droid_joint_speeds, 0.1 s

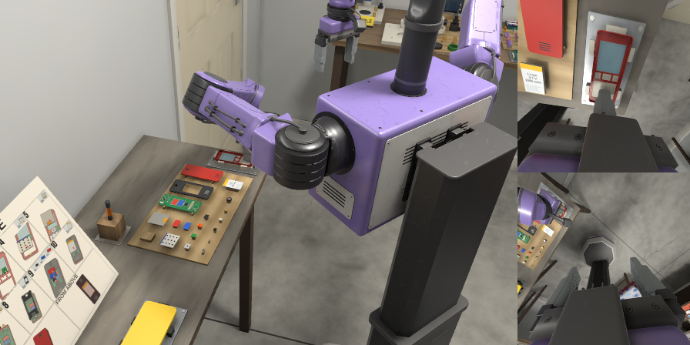R joints 144 42 60 116 97 102 -150, 400 -139 357, 0 0 -100, 0 -100 0, 94. L joints 92 10 58 71 83 73 -103, 542 33 35, 0 0 -100, 63 -78 0, 0. Torso joints 836. Base. Camera -523 771 962, 64 -47 -61, -57 -82 3

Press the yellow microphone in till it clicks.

[-0.02, -0.01, -0.02, -0.04, -0.01, 0.00, -0.03, 0.00, -0.09, -0.05, -0.01, -0.12, 0.00, -0.03, -0.04, 1.00, 0.000, 0.000, 0.000, 0.00]
